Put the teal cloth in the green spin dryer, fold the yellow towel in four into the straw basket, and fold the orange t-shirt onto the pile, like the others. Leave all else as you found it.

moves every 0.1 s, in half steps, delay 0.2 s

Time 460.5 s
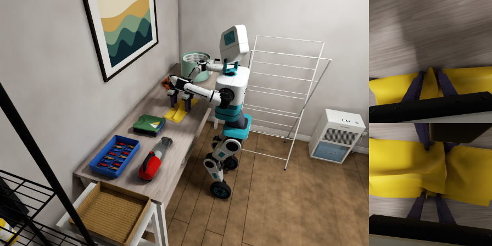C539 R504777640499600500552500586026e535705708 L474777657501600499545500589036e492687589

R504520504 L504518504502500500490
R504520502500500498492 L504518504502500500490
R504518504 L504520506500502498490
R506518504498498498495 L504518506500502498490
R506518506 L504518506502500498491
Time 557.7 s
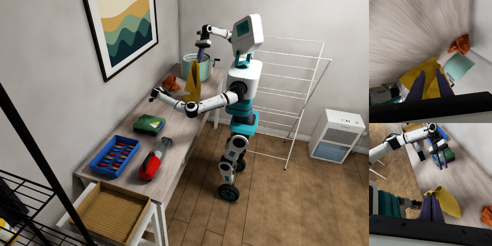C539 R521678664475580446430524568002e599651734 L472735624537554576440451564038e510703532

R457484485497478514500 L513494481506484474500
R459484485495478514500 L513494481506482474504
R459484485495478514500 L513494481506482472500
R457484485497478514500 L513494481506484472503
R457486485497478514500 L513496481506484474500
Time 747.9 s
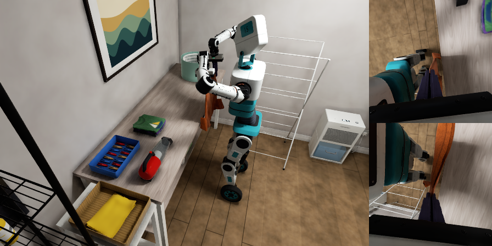C539 R560706660513599496407514533003e600638720 L537706595513599495407514533003e526651524

R500502534 L502502532
R500504532 L500502530
R496504530e515506513 L496504528
R490506527 L488506527
R482508523 L482508523
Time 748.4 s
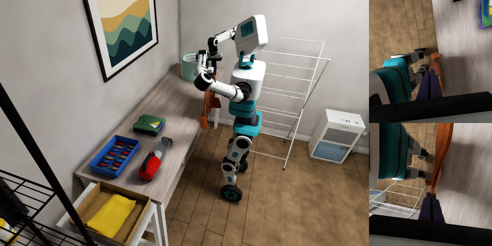C539 R559707670513599496407514533003e604641725 L536707603513599495407514533003e524650532

R477510520 L477510520
R475510520 L475512520e495500520
R477510520 L475510520
R479510519 L479510519
R483508513 L483508513
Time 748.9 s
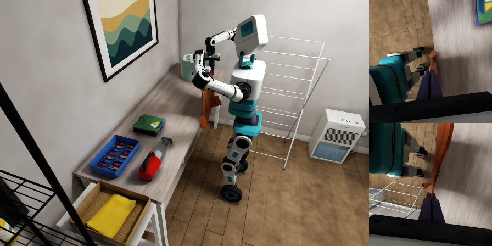C539 R554709675513599496407514533003e603644726 L531709609513599495407514533003e522650538

R487506509 L487506507
L494502504
hold
hold
hold
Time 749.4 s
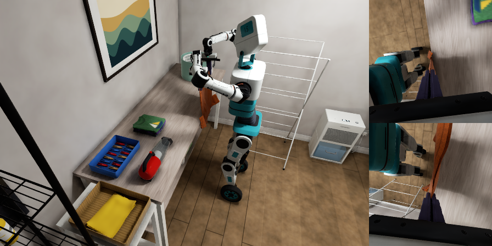C539 R551711678513599496407514533003e601645726 L527711612513599495407514533003e521651540

hold
hold
R496500502 L496500502500500498500
R490502503 L490502503
R479506507 L481506507498502498500
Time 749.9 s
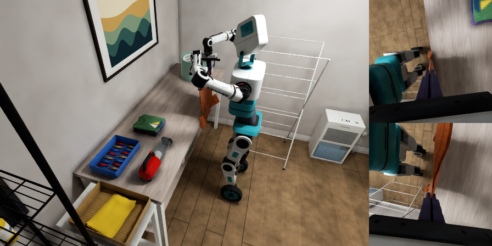C539 R551711678513599496407514533003e601645726 L527711612513599496407514533003e521651540

R471508510 L473510510
R463512513498500498500e479502490 L463512513
R457514515 L457512515500500498500
R455514515 L455514515
R455514515500502498500 L455516515498500498500e494508524
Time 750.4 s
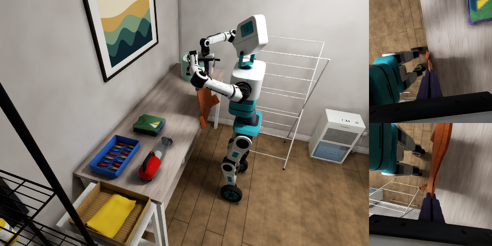C539 R543713680515599495407515533003e596646724 L520713614515599495407516534003e519654544

R455514515 L455516515
R455516515498500500500 L455516517500500500500
R457520515498500500500 L457520515500500500500
R459522513 L459522513500500498500
R459526511500500498500e469512482 L459526511
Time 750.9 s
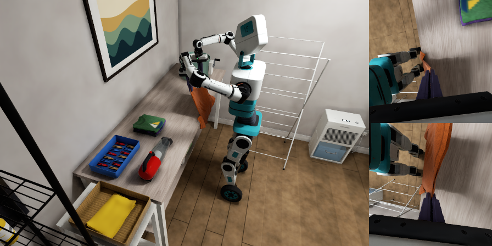C539 R531717684516599494407517533003e587651721 L508717619517598494408518534003e516657551

R459530511e467514480 L461530511500500498500
R461530511500500498500e469518482 L461530511
R461530511e469522482 L461530511
R463532511500500500500e469524482 L461530511498500500500
R463534509500500500500e469526482 L463532511
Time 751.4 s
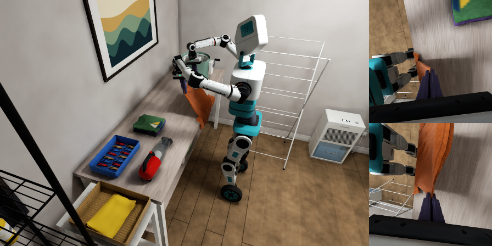C539 R520724688518598493408520533003e578656716 L497725622519598493408520533003e515663558

R465534510e471524482 L465536510500500500500
R467536508500500500500e473526482 L467538508500500500500
R472538506e475528484 L472540506
R474540506e475528484 L474538506
R476536506500500500500e479524483 L476534506
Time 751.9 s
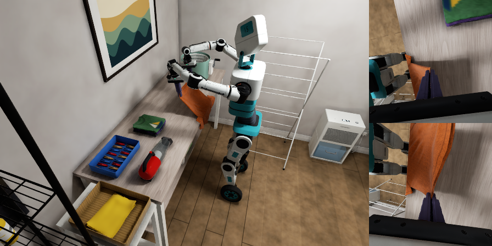C539 R511734690519598493408521533003e570663711 L487734624520598492408522533003e514669566

R480530505 L480530505
R486520503 L486522503
R492512501 L492512501
hold
L500500500
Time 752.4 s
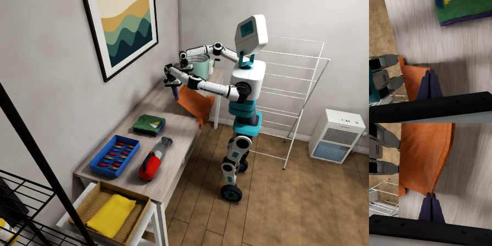C539 R505742692520598493408521533003e566668707 L482742626520598492408521533003e514674571

L500500500
hold
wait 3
R498500502
hold
hold
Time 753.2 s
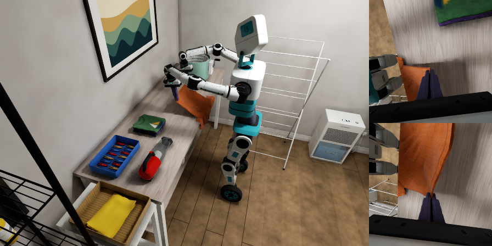C539 R505742692519598493408520533003e566668707 L482742626520598493408521533003e514674571

hold
B503500500
B514500500
B530500500
R496504502 L494504502500500498500 B543500500
B546500500
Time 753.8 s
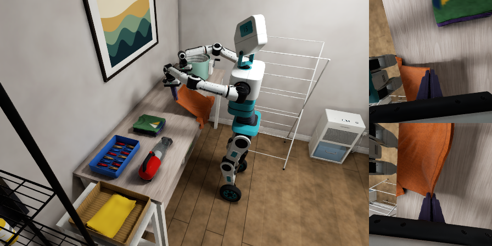C539 R500742694519598493408520533003e560668709 L477742628519598493408520533003e508674573

B539500499
B525500499
L506496498
hold
hold
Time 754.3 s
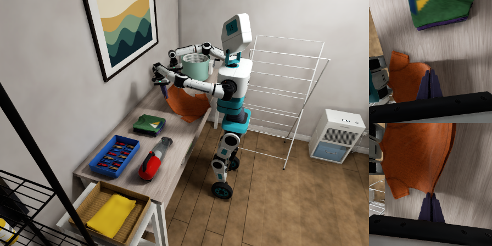C539 R483743700520598493408521533003e544668715 L460743634521598492408522534003e492674579

hold
hold
hold
hold
hold
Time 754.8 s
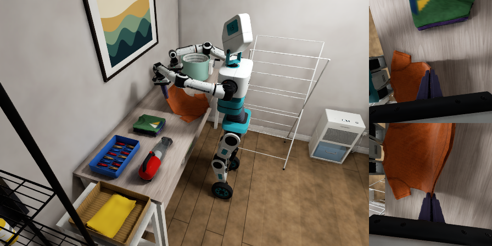C539 R484742700519598493408521533003e545668715 L461743634520598493408521534003e492674578

hold
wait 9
R498504502 L498502500
R496508504500500502500 L494508502500500502500
R492514505502500504500 L490516503502500504500
R487520509502500506500 L488520505502500506500
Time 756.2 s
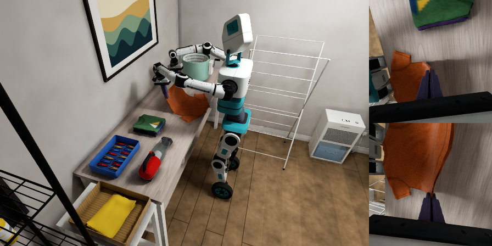C539 R484743700519598493408520533003e545669715 L460743634520598493408521534003e492674579

R485528511504500506500 L484526505503500508500
R481532513503500508500 L479532507503500508500
R479534513503500510500 L476534506503498510500
R481534513503500510500 L477534508503498510500
R483534513503498508500 L479534507503500510500
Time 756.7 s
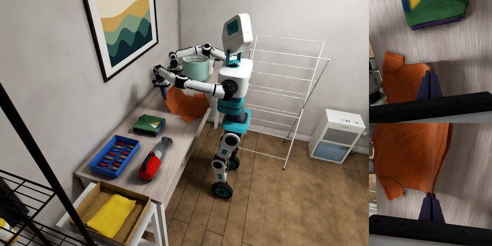C539 R480750703513599496407514534003e545672716 L456750635513599495407514534003e492678579

R483534511501498508500 L481534507503500508500
R483536509502500506500 L481536507504500506500
R487538509504500506500e496512498 L485538507504500506500
R489538509504500506500e498510500 L488538505502500506500
R491536507502500506500e496516502 L490538503502500506500
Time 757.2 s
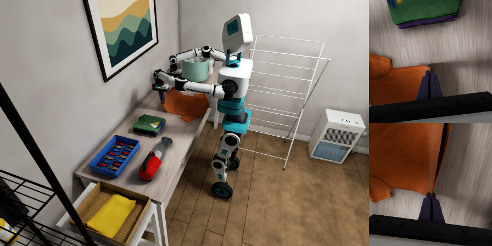C539 R475759706506600498406507533003e544677716 L451759637506600498406506533003e491683579

R491538507e498518498 L490538505
R489538507502500504500e500518498 L490538503502500504500
R491532507502500504500 L490532503502500504500
R494526506502500504500 L492526501502500504500
R496518504 L496518502
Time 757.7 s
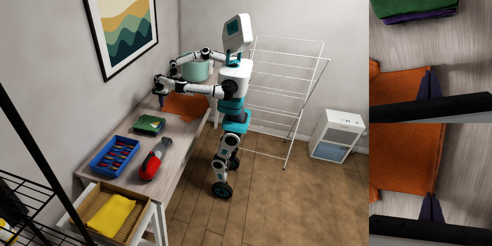C539 R473770708502600499406502533003e543682716 L448770638502600500406502534003e492688580

R496510502500500502500 L496510502500500502500
R498504502500500502500
L500502500
R500500500
hold
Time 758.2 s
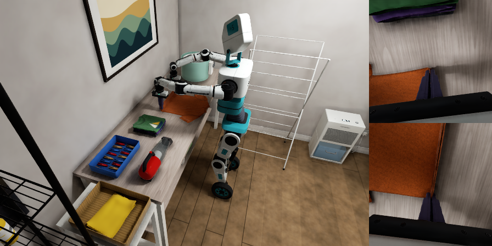C539 R472773708500600500406500534003e543683716 L447773639500600500406500534003e492689581

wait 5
R502500500
hold
hold
hold
R498502500500500500514 L500500500500500500515
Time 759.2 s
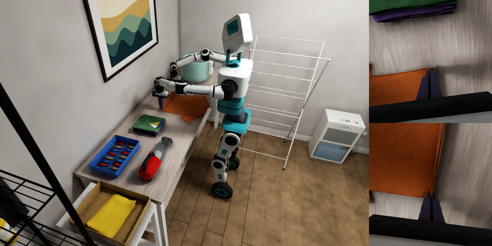C539 R472773708500600500406500534003e543683716 L447773639500600500406500534003e492689581

R498502500500500500506 L500500500500500500506
hold
R500500500500500500507 L500502500500500502500
R498500500 L498502500500500502492
R498500500500500502504 L498500500
L500500500502500500504
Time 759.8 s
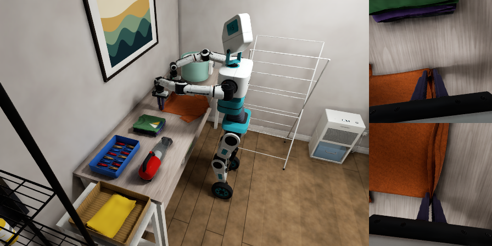C539 R472773708500600500406500534007e543684716 L447774639500600500406500534008e492689581

R500500502 L500500502502500500506
R498500502
R498500502502500500504
hold
R498500500 L498500500500500502504
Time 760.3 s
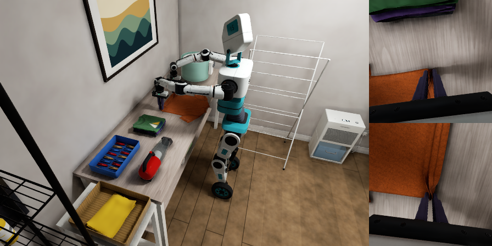C539 R471773709499600500406499534015e543684716 L446773639499600501406499533013e492689580

hold
R498502500500500502505 L498500500500500500503
L498500500500500500500
hold
hold
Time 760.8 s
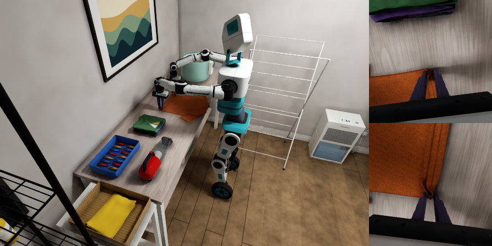C539 R471774709498600501406498533020e543683716 L446773639499600501406499533020e492689580

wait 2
R498500500500500500505 L498502500500500502505
hold
R500500500 L500500500500500500500
hold
L500500500500500500505
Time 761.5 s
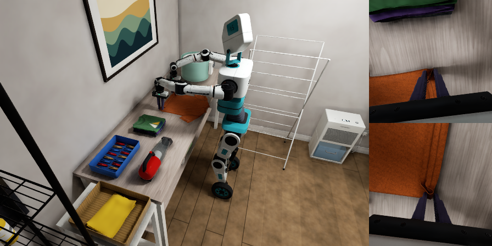C539 R471774709498600501406498533020e543684716 L446774639498600501406498534020e492689580

R500500500500500500497 L500500500500500500497
hold
hold
hold
R496500502500500502500 L496500502502500502500e498494502
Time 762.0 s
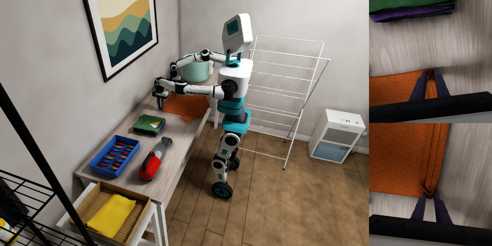C539 R471774709498600501406498533022e543684716 L446774639498600501406498534022e492689580

R490500503502500504500 L490500503502500504500e500492504
R486500505502500506500 L486500505502500506504
R484500505501500508506 L481500507503500508500
R481502507503502508500 L481500507503500508500
R481500507503502508504 L481500507503500508500
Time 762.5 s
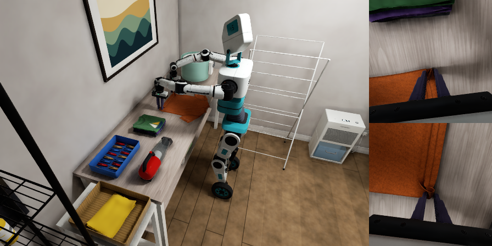C539 R468774710494600502406494533022e543684716 L443774640494600502406493534026e492688580

R481500507503500508500 L481500507503500508500
R483496507503500508500 L483498507503500508500
R488488503503500508500 L488488505501500508500
R494478502501500508500 L492478501502500506504
R498474502502500506500 L496474500502500506500
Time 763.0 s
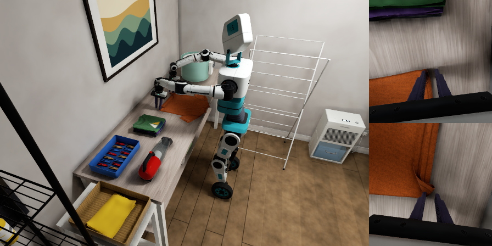C539 R464773711487599505407486534026e544683717 L439773642487599505407486533026e492688580

R496472502502500506500e507476509 L498472502502500506500
R496472500502500506505e508472507 L498472502504500506500
R498472502502500506503 L498474500
R498474502502500504500 L498474500502500504500
R498474502502500504500 L498474502502500506500
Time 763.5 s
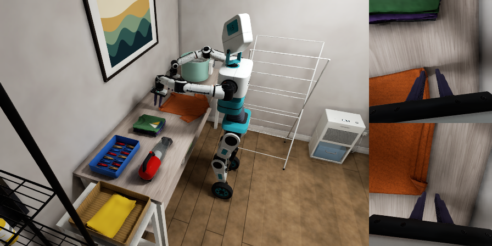C539 R463765712480598507408479534026e546676720 L438765642481598507408480533030e491683576

R498478500502500504500 L498478502502500504503
R498482500502500504500 L498482500502500502500
L498490500500500502500
hold
L502502500500500500497
